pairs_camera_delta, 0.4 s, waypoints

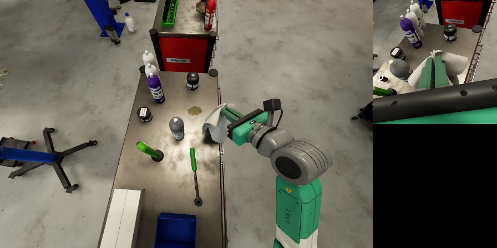R 133 -42 416, -42 -52 74, 88 -45 18, 3. Base. Camera 1651, 0 -36 -93

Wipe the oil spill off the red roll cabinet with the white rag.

position x=+0 y=+0 z=+0 rotation rx=+0.0 ry=+0.0 rz=-0.1 grip=-3 | base forward=+0 left=+0 turn_left=+0.0
